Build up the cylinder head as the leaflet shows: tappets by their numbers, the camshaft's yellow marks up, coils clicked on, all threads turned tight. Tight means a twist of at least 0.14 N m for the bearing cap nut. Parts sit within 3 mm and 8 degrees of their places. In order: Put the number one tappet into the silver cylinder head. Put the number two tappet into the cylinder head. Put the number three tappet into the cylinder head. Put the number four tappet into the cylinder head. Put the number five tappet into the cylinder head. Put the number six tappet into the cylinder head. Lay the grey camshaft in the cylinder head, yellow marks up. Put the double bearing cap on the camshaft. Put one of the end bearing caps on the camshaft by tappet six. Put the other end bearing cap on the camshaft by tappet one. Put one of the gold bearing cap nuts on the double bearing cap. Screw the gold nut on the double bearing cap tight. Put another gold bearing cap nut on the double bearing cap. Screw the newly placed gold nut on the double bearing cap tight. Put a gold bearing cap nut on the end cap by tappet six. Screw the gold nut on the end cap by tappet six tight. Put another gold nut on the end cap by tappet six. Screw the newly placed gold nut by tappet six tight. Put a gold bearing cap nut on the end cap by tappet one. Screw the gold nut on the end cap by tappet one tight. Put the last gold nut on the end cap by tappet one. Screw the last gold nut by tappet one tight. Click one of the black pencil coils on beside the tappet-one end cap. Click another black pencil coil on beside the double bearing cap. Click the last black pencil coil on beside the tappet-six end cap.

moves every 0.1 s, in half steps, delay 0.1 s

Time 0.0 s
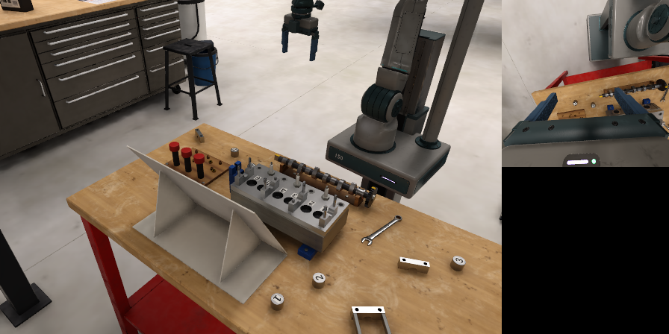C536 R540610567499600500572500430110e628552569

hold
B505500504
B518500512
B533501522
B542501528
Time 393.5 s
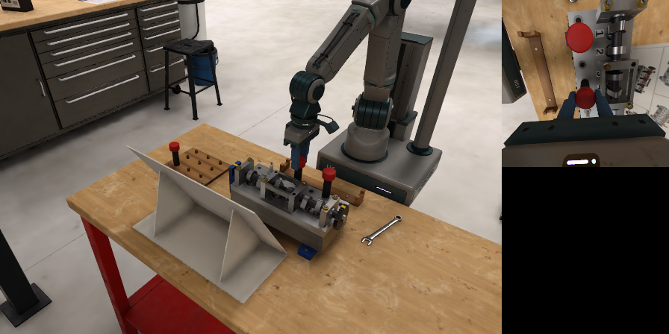C536 R533653463499600498440498420035e591550514

hold
R500494500500498500513
hold
hold
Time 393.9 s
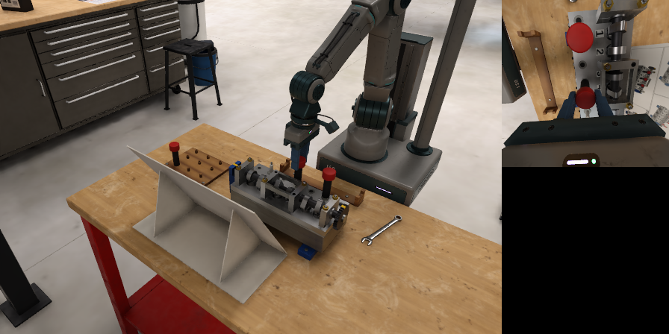C536 R533653463499600498440498420047e591550514

hold
hold
hold
R494472505
R482444510500500500508
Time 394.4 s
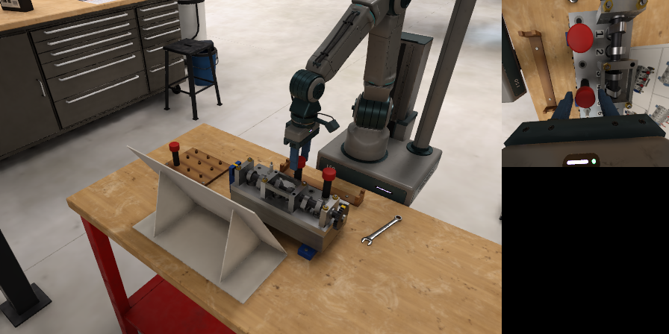C536 R533652463499600498440498420048e591550514

R456444528500498500500
R428464542502494499500
R410488549502494499500
R404504555500494500500
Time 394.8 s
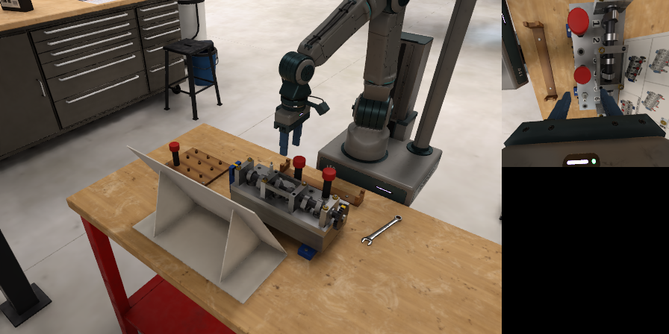C536 R527642467499600498441498419056e591549517

R404512557500494500500
R403512556500492500500
R404512555501492502500
R404512555501494502500
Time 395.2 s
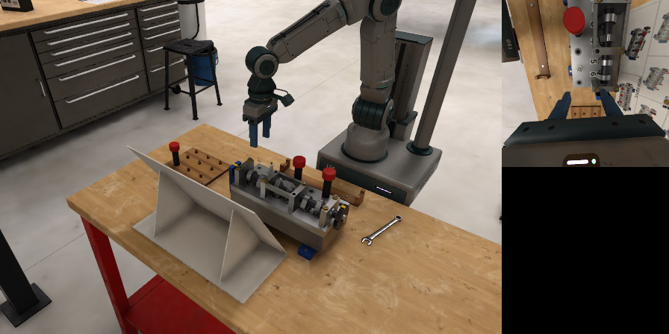C536 R506643479500600498445498416056e580553509

R404512555500494500500e431532467
R404512555500494500500
R404512555501494502500
R403510556501492502500
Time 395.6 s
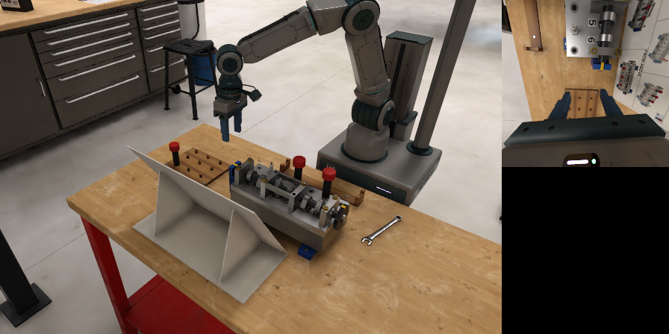C536 R482646493500600498450499413056e565560502

R404512555500492500500
R404512555500494500500
R404512555501494502500
R403512553501494502500
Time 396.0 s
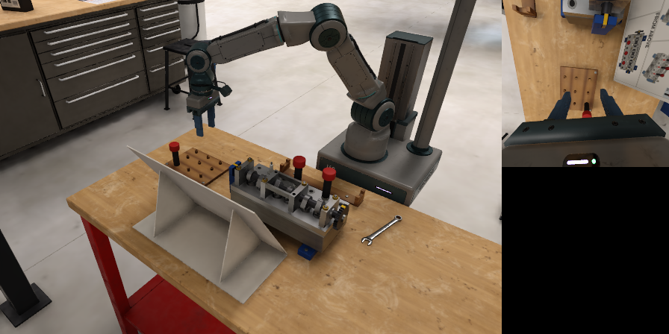C536 R461648505500600499455499411056e547570502

R406516553501492502500
R409522553498492501500
R425540542498494501500
R444556530
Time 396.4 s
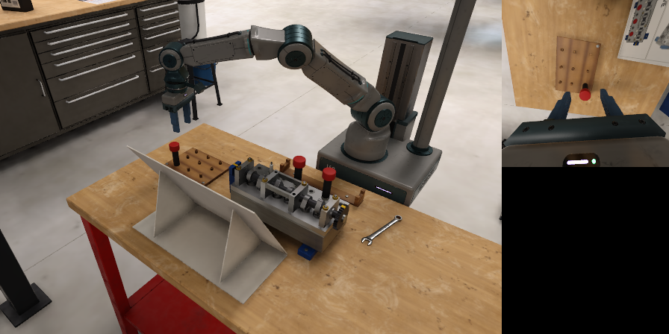C536 R443651515500600500460500408056e528586509

R469558514
R487548506
R497526503
R500508500
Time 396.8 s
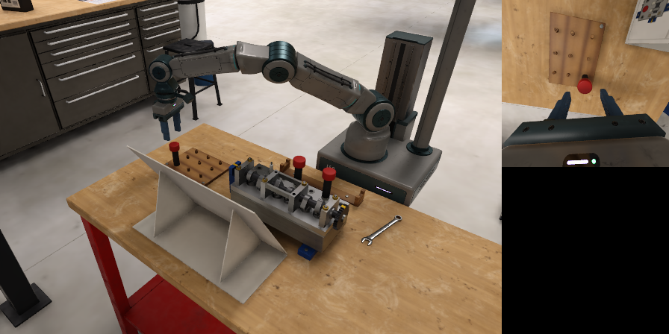C536 R432663521500600499461499408056e520597513

hold
hold
hold
hold
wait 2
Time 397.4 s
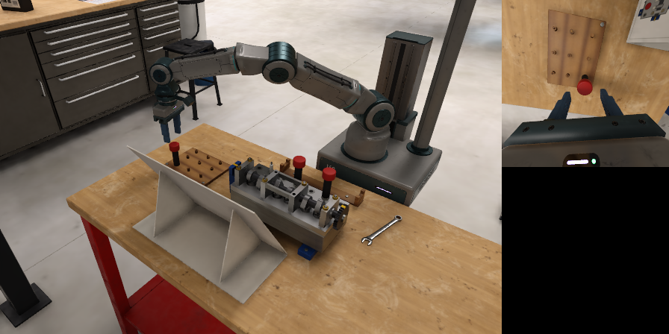C536 R432664521500600499461499408056e520597513

hold
R500518500
R500538500
R500546500
R500542500
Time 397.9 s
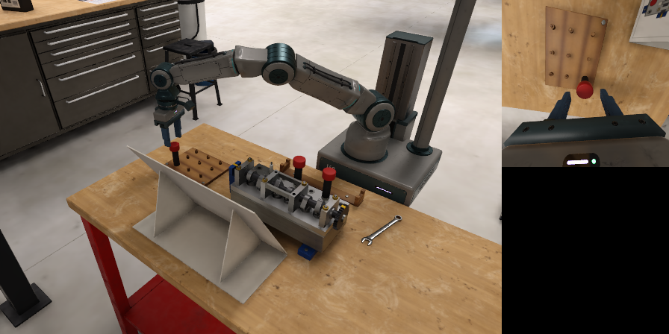C536 R432670521500600499461499408056e519598512

R502536499
R500528500
R500514500
R501504502
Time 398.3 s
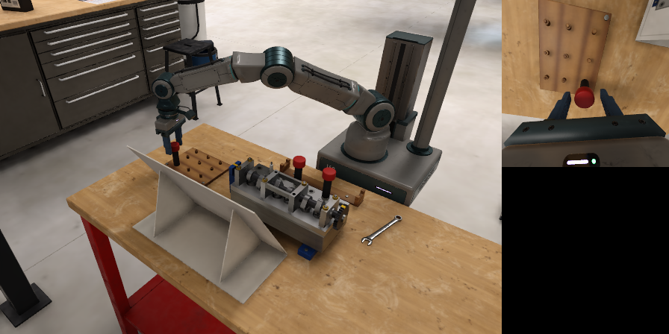C536 R432676521500600499461499408056e518600512

hold
R500500500500498500460
R500498500500498500460
R500500500500500500460
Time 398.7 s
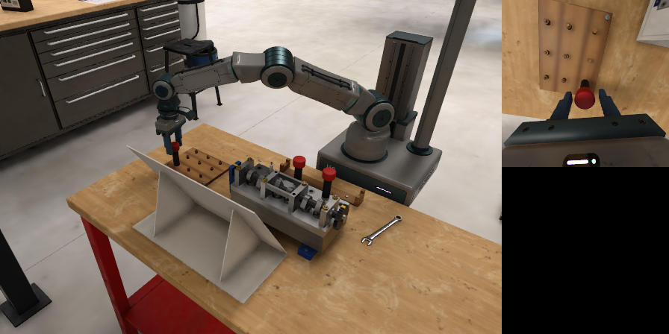C536 R432677521500600499462499408051e518600512

R500500500500502500490
R500500500500500500490
R500500500500500500490
hold
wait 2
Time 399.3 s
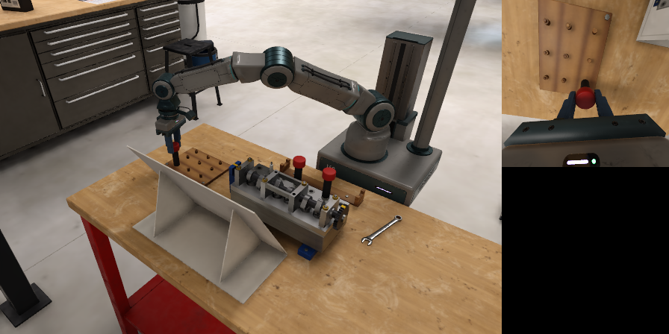C536 R432677521500600499461499408035e518600512

hold
R503470497
R513442494
R534422484
R554424471e553432470
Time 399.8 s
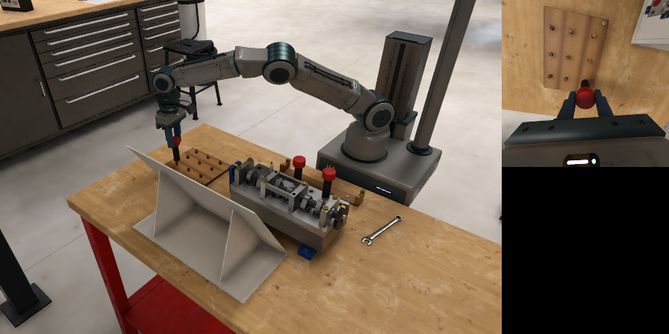C536 R434669520499600499461499408035e520597512

R572436461e568424462
R584450456e576422468
R589456456
R588458455
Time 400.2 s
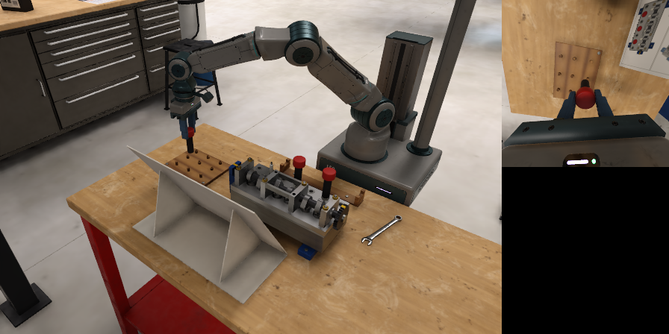C536 R450656511499600499462499408035e534580505

R590460454
R590460454
R590458454
R587458453
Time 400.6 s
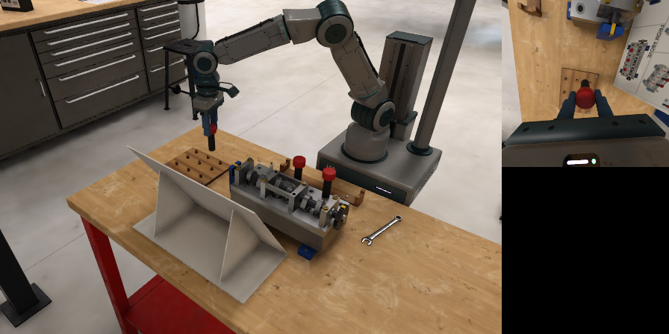C536 R470648501499600499462499408035e553566502

R587460453
R588460455500500500500
R590460454
R590460454
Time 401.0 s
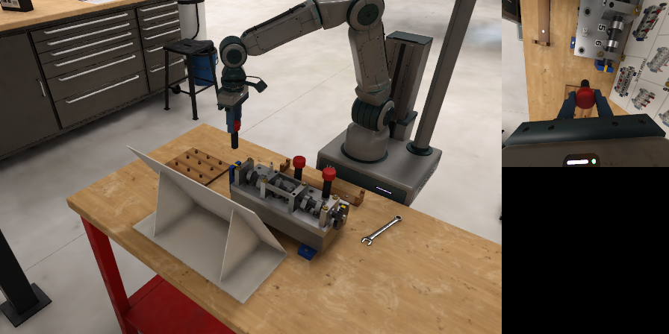C536 R489639491499600499462499408035e571556506

R588462452
R587468453499500498500
R576494460
R559522467
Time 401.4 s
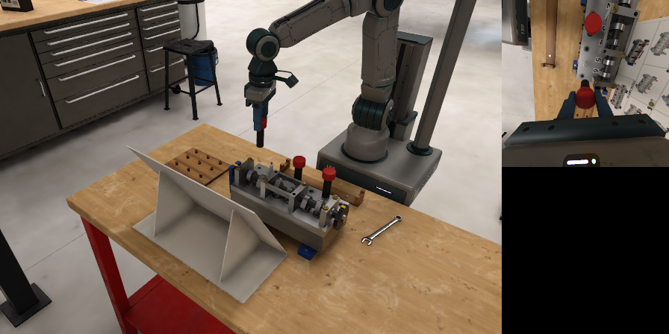C536 R506633482499600499462499408035e585551515

R534538481
R515540492
R504524499
hold
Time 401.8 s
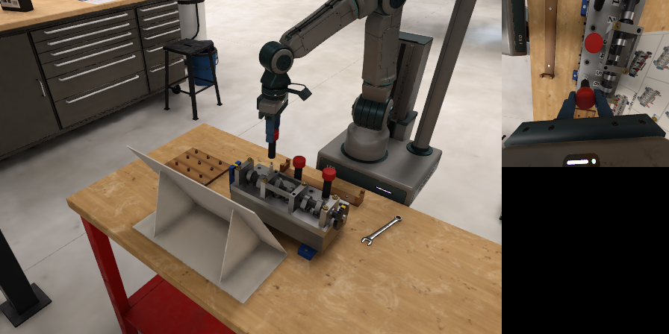C536 R515640478499600499462499408035e588550517

hold
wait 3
R500510500
R500522500
R500526500
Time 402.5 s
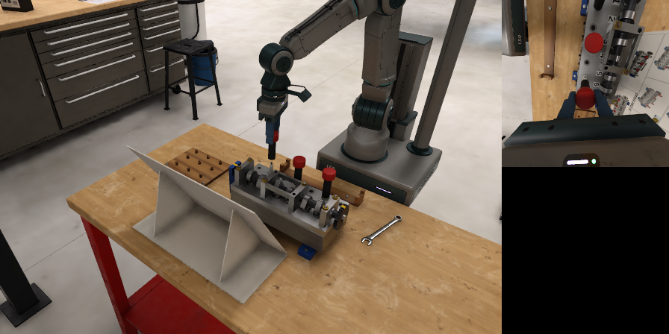C536 R515641478499600499462498408035e588550516

R500524500
R500522500
R500518500
R500510500
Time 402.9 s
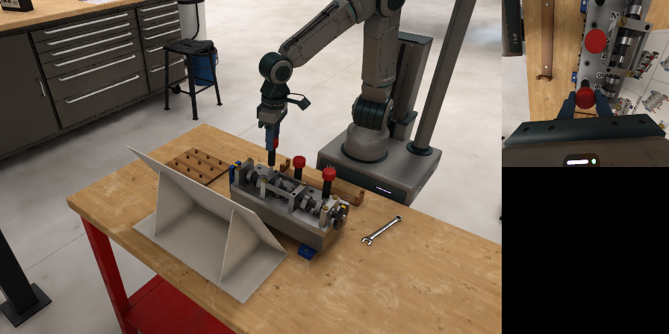C536 R515646478499600499462499408035e586551514

hold
hold
R500514500
R500526500
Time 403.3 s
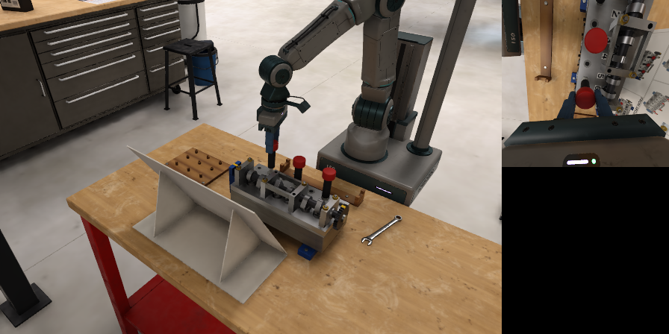C536 R515648478499600499462498408035e586551513

R500526500
R500520500
R498516501
R498522501
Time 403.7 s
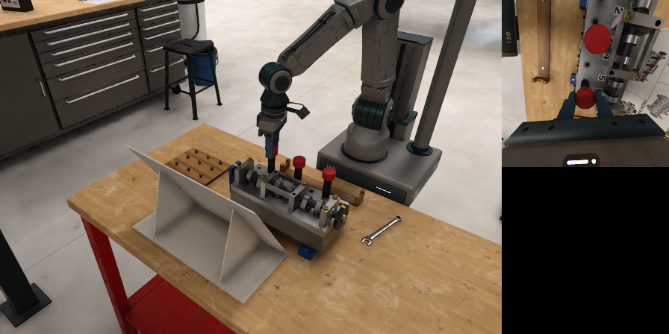C536 R515653478499600498462498408035e584551511

R500524500
hold
hold
R500514500
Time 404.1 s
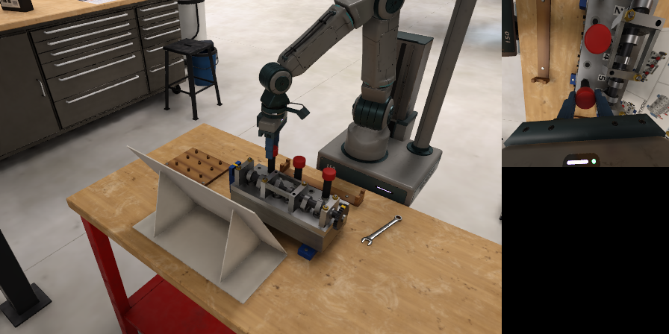C536 R515653478499600498462498408035e584552511

R500508500
R500500500
R498494501
hold
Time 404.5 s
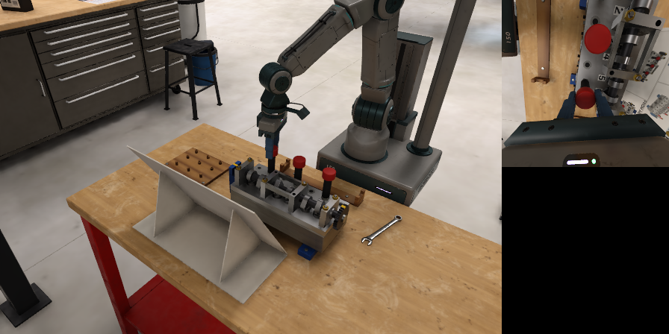C536 R515653478499600498462498408035e584552511

hold
R498494501500500500513
hold
hold
hold
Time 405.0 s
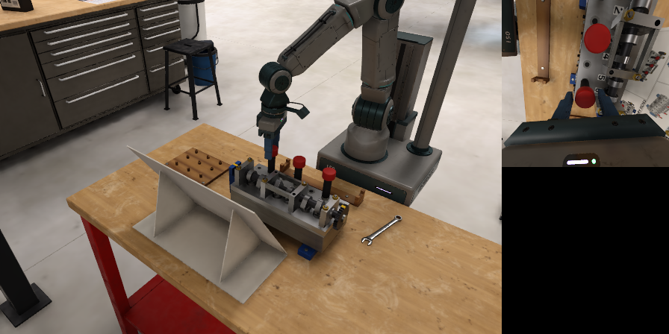C536 R514652478499600498462498408048e585551512

R502498499
R500480500
R500456500
R500436500
